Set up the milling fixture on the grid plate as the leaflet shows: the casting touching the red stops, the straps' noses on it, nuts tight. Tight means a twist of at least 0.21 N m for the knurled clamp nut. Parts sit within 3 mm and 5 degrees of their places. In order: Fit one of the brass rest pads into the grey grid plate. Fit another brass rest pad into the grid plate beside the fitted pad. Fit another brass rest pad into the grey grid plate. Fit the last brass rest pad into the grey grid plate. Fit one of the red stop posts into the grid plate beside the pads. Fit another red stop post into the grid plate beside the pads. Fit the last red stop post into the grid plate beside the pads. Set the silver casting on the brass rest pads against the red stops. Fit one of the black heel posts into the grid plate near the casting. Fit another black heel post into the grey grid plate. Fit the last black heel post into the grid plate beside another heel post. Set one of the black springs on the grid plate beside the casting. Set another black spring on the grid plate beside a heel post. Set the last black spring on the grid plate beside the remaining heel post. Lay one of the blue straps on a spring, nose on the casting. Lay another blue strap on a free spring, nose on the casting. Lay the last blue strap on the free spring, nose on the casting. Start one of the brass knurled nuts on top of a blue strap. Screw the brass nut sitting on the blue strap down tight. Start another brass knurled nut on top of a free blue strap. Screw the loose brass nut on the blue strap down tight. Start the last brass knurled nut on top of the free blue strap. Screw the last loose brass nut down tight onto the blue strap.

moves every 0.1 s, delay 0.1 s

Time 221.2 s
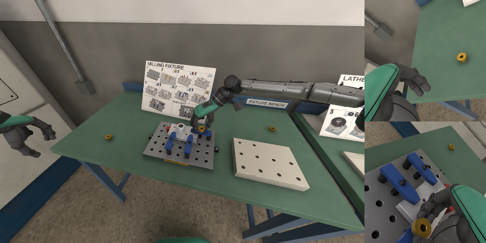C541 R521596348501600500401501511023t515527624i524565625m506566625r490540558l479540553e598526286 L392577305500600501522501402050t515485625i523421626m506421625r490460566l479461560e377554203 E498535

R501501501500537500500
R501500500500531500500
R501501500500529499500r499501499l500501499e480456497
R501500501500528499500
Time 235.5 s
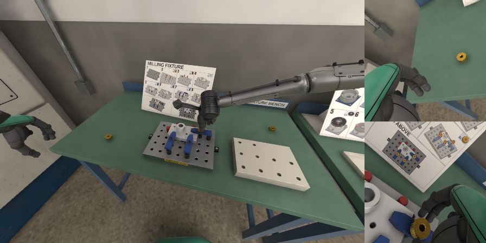C541 R521597348500600500523500597031t515523624i524569625m506569625r490541566l479539559e586513289 L392577305500600501522501402050t515485625i523421626m506421625r490460566l479461560e377554203 E498535

Ri500496500m500496500
Ri500495500m500501500
Rt501512498i499495499m500495498r500500499l500500499
Rt502522495i499491497m500491496r500500497l501500497
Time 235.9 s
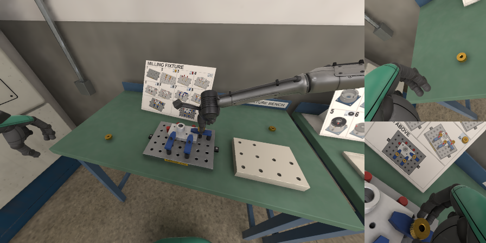C541 R521597348500600500523500597027t515523624i524565626m506565625r490541566l479539559e586513289 L392577305500600501522501402050t515485625i523421626m506421625r490460566l479461560e377554202 E498535

hold
R499499500500502500500t503524493i498488496m500490496r500500497
R498497500500506500500t503527491i498486495m499488495r500500497l501501497
R497497500500512500500t504529490i497485495m499487495
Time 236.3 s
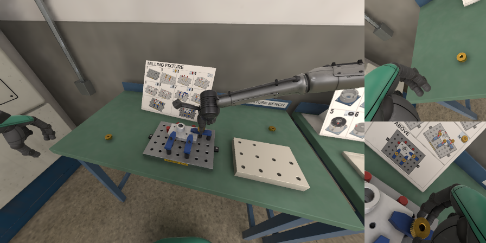C541 R521597348500600500525500597024t514526624i524565625m507564624r490540563l479539556e586513290 L392577305500600501522501402050t515485625i523421626m506421625r490460566l479461560e377554203 E498535

R498497501501519500500t505532487i497483494m499485493r500500497
R499497500501527500500t508536484i497482493m499482491r500501497l500500498e478500509
R500498500501533500500t511540482i497480492m499480490l500500498
R500498500500532500500r500501497
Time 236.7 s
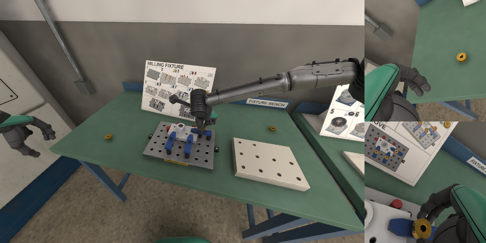C541 R520597348500600500555500584022t508527623i524564625m505565625r490541559l479540553e579514292 L392577305500600501522501402050t515485625i523421626m506421625r490460566l479461560e377554202 E498535

R501497500500527500500t516539483i497482493l500501499
R501497500500518499500t519538483r500501498l500501499e484500504
R501497499500508499500
Rt522538482m501479489r500501499l500501499
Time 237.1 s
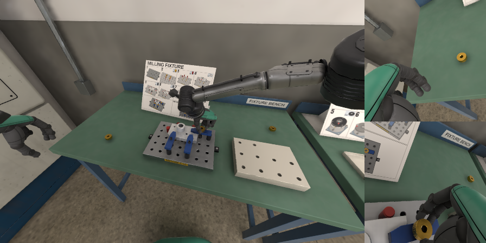C541 R520597348500600501579499562020t503529622i525561624m505565625r490542557l479541552e570515295 L392577304500600500522500402050t515485625i523421626m506421625r490460566l479461560e377554202 E498535

hold
Rt523539482i495483493m499478489
Rt511521494i497490497m496489496
Rt497501500i500499500m498499500
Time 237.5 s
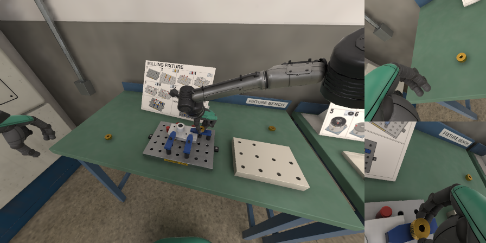C541 R521597347500600500579500561020t506528623i525563625m505563624r490543556l478541551e570515296 L392576305500600501522501402050t515485625i523421626m506421625r490460566l479461560e376554203 E498535

Rt497500499m501503500
Rt498499499i501500499m500503500
Rt500499499i500501499m500503500
Rt501498500i500502500m500503500
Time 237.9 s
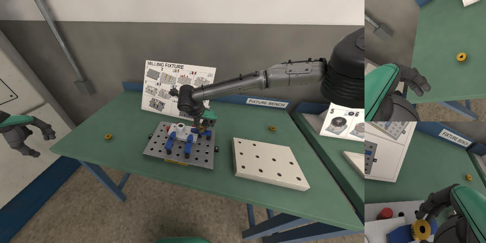C541 R520596348500600501579499561025t503526622i526564625m506566625r490543556l478541551e570515296 L392577305500600501522501402050t515485625i523421626m506421625r490460566l479461560e377554202 E498535

Rt506492501i500509500m500508500r500498503l500500502
Rt508488502i499515501m500513501r500498506l500499503
Rt508490501i498512500m500510500l501498506
Rt506495501i498507501
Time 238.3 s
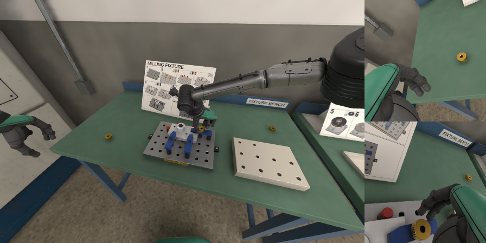C541 R520596348500600501579500561044t509517624i525575625m506577625r490540560l478541553e570515296 L392577305500600501522501402050t515485625i523421626m506421625r490460566l479461560e377554203 E498535

Rt504499500r500500502l500500503
Rr500500502l500500502
R501494500r500500502l500500502
R503482501500499500500r500500502
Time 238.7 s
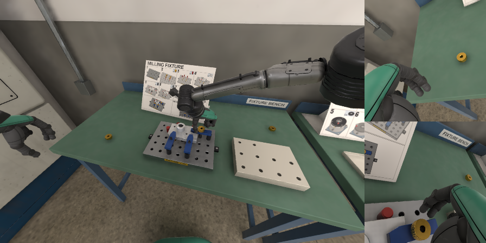C541 R521595348500600500579500561050t514514624i524579626m506579625r490540564l479540558e570515295 L392577304500600501522501402050t515485625i523421626m506421625r490460566l479461560e377554202 E498535

R512478502500495500500r500500502
R528485504499489500500l500500501
R540494507499484500500
R545501508500481501500e545499479
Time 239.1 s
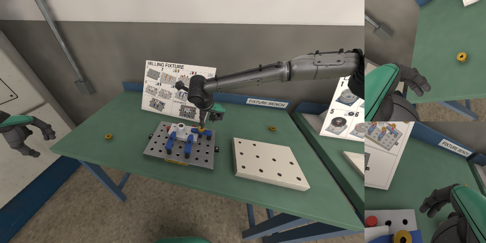C541 R529589349500600500572500570050t514514624i524579626m506579625r490540566l479539559e578512292 L392577305500600501522501402050t515485625i523421626m506421625r490460566l479461560e377554203 E498535

R545505508500481501500
R545506507500481500500e547514474
R545506507500481500500e545520472
R545505508500481500500e541523470
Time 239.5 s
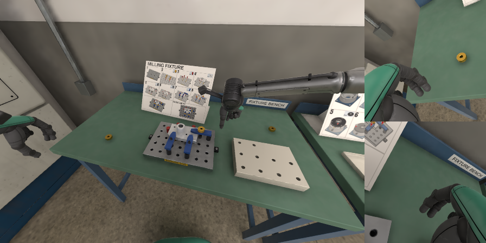C541 R548591353500600500549500587050t514514624i524579626m506579625r490540566l478539559e598515283 L392577305500600501522501402050t515485625i523421626m506421625r490460566l479461560e377554203 E498535

R545506508500481500500e536523469
R545506508500481500500e529517470
R544505508500481501500e525517471
R545506508500481501500e520518474
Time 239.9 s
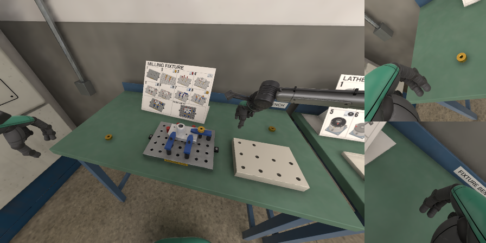C541 R570594358500600499518501598050t514514624i524579626m506579625r490540566l478539559e616526267 L392577305500600501522501402050t515485625i523421626m506421625r490460566l479461560e377554203 E498535

R546506508500481500500
R545505509501481500500
R545505509501481500500
R546505508500481500500
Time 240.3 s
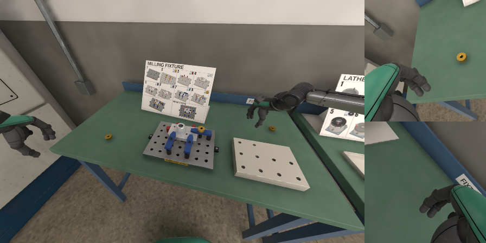C541 R590596362500600500490500599050t514514624i524579626m506579625r490540566l478539559e621530260 L392577305500600501522501402050t515485625i523421626m506421625r490460566l479461560e377554203 E498535

R545505508500480500500
R545505508501480500500
R545507508501481500500
R544508508500481500500
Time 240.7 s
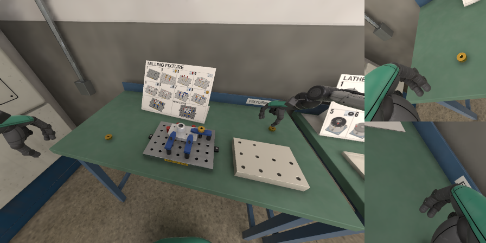C541 R608599365500600500465500594050t514514624i524579626m506579625r490540566l478539559e621533260 L392577305500600501522501402050t515485625i523421626m506421625r490460566l479461560e377554203 E498535

R535513507500484500500
R520521504501490500500
R509520502501496499500e492507511
R503510501
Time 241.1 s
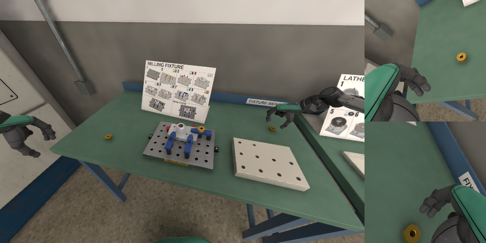C541 R620607367500600500448500585050t514514624i524579626m506579625r490540566l478539559e615540270 L392577305500600501522501402050t515485625i523421626m506421625r490460566l479461560e377554202 E498535

R501501500
hold
hold
R500503500t501505501i500495500m500496501
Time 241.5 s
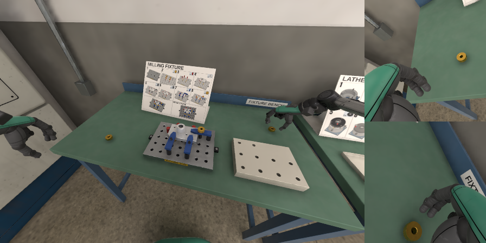C541 R621608368500600500448500585050t514514624i524579626m506579625r490540566l478539559e615540271 L392577305500600501522501402050t515485625i523421626m506421625r490460566l479461560e377554203 E498535

R499506499500499500500
R499510499i500494499m500495500
R499512499t500501500i500499500m500498500
R500511499t501509498i499494499m500494498r500500499l501500499
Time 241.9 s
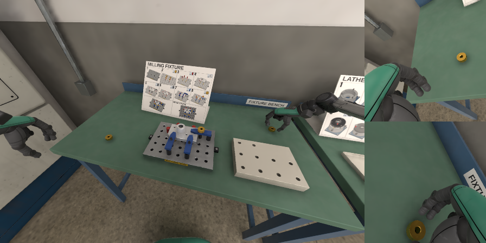C541 R620611367500600500447500585040t515519625i524573625m506575626r490540566l478539559e614541271 L392577305500600501522501402050t515485625i523421626m506421625r490460566l479461560e377554203 E498535

R500507500t500502500i500498500m500498500r499500500l501500500
R500504500t500509498i500496499m500495499r500500499
Rt499498501i500501501m500500501r500500501
Ri500501500
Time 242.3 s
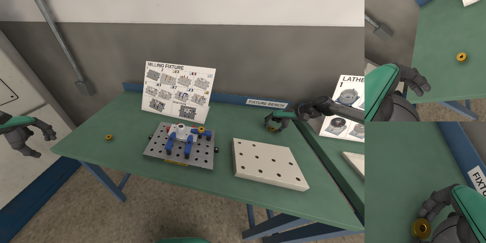C541 R620614367501600500447500585031t515525624i524570625m506571625r490540565l479539559e614543271 L392577305500600501522501402050t515485625i523421626m506421625r490460566l479461560e377554203 E498535

hold
Rt500499500m500501500
hold
Rt500507500i500496501m500495500
Rt500506500
Rt500506500i500496500m500495500
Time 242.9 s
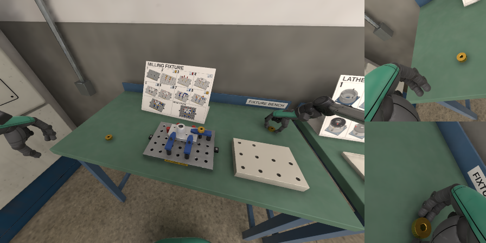C541 R620614367500600500447500585030t515525625i524570626m506570625r490540566l479539559e614543271 L392577305500600501522501402050t515485625i523421626m506421625r490460566l479461560e377554203 E498535

Rt500501500i500493500m500499500
Rt501507499i500495499m500496499
Rt502518495i499491498m500491497r500500497l500500498
Rt503527491i498488496m499488495
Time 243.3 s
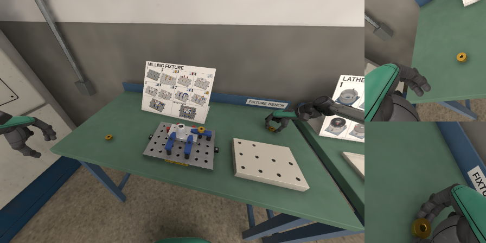C541 R620614367500600500447500585026t515526625i524566626m506567626r490540566l479539559e614543271 L392577305500600501522501402050t515485625i523421626m506421625r490460566l479461560e377554203 E498535

Rt502522493i498490497m499491496r500500497l500500497
R499494500500499501500t502522493i498489496m499489496r500500497
R497483499500497500500r500500497l501500498
R490477497500491500500r500500497l501501498
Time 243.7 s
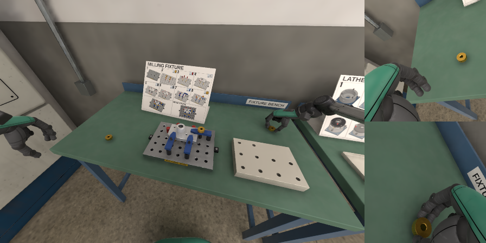C541 R620611367500600500445500584024t515528625i523567625m506567625r490540562l479540556e614542271 L392577305500600501522501402050t515485625i523421626m506421625r490460566l479461560e377554202 E498535

R479480493500482500500
R469485491500474500500t502524492i499487497m500488496r500500497l500500498
R462489489500468500500t503527490i498485496m500487495l500500498
R459492488499464501500t503530489i498484495m500486494r500501497l500500498e489496513
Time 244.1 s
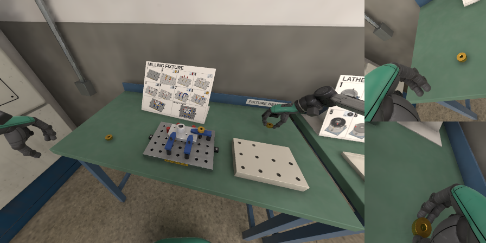C541 R608604363501600501419500559024t515528624i524566626m506567625r490540559l479540554e614540271 L392577305500600501522501402050t515485625i523421626m506421625r490460566l479461560e377554203 E498535

R458492487499463501500m500485494l500501498
R458491488500464501500t503529489
R458492487500464500500r499501499
R458492487499463500500
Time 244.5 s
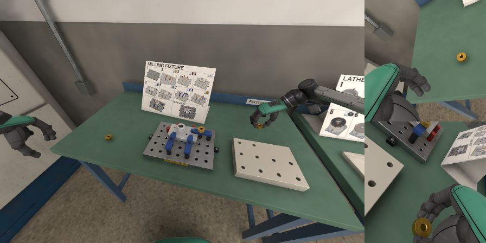C541 R590601358500600501400500509024t514528624i524566626m506567625r490541557l479541552e609539277 L392577305500600501522501402050t515485625i523421626m506421625r490460566l479461560e377554203 E498535

R458492487499463500500
R458492488499464501500r500502499l500501499e478495521
R458492488499464501500
R458492487499464500500
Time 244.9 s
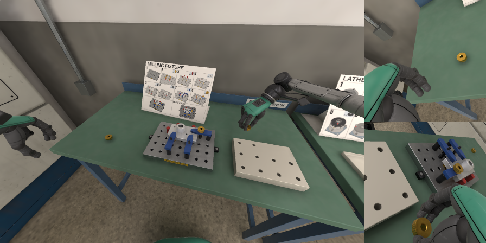C541 R574598353500600501408500462024t514528624i524566626m506567625r490543556l478542551e602538283 L392577305500600501522501402050t515485625i523421626m506421625r490460566l479461560e377554203 E498535

R458492487499464500500
R458492487500464500500e474493518
R458492487500464500500
R459492487499464500500
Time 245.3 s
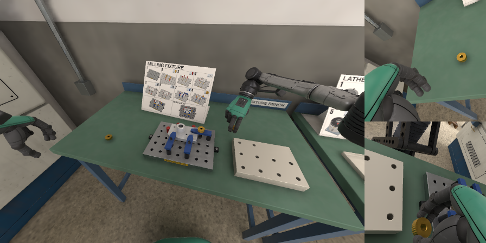C541 R554594346500600501447501415024t514528624i524566626m506567625r490543556l478542551e589535292 L392577305500600501522501402050t515485625i523421626m506421625r490460566l479461560e377554203 E498535

R459492488499464500500
R459492488499464500500
R459492487500465500500e468492512
R458492487500465500500e467489509
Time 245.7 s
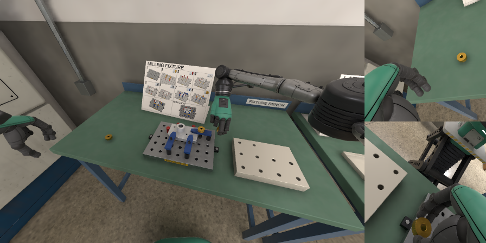C541 R538591341500600500492500400024t514528624i524566626m506567625r490543556l478542551e579534296 L392577305500600501522501402050t515485625i523421626m506421625r490460566l479461560e377554202 E498535

R459492487500464500500
R459492487499464500500e464490506
R459492487499465500500e464485503
R461493488500467500500e467484500
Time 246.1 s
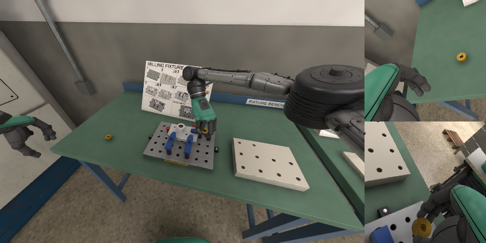C541 R518588335500600500551500414024t514528624i524566626m506567625r490543556l478542551e561528300 L392577305500600501522501402050t515485625i523421626m506421625r490460566l479461560e377554203 E498535

R465496490500470500500e470490499
R474504492500477500500e477496499
R486516495500488500500e487504500
R495518498500495501500
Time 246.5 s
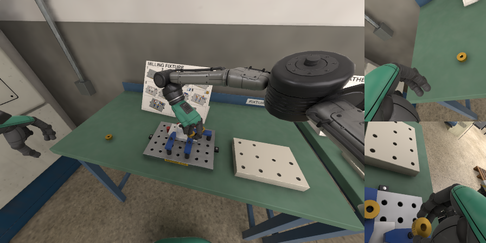C541 R506590331500600500576500436024t514528624i524566626m506567625r490543556l478542551e551526300 L392577305500600501522501402050t515485625i523421626m506421625r490460566l479461560e377554203 E498535

hold
hold
R500499500
hold
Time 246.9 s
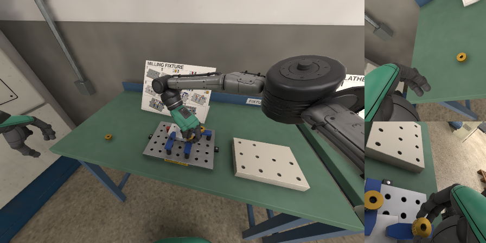C541 R506592331500600500577500437024t514528624i524566626m506567625r490543556l478542551e550527299 L392577305500600501522501402050t515485625i523421626m506421625r490460566l479461560e377554202 E498535

hold
R502502499501500500500
R502504498501500501500t505530489
R502507498
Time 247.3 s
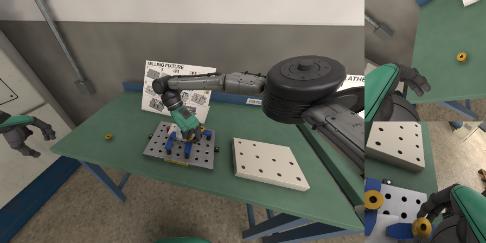C541 R506593331499600501577501437024t515528625i524566626m506567625r490543556l478542551e551527300 L392577305500600501522501402050t515485625i523421626m506421625r490460566l479461560e377554202 E498535

R501508499
R500506500500502500500
R500503501500504500500
R501501501500508500500
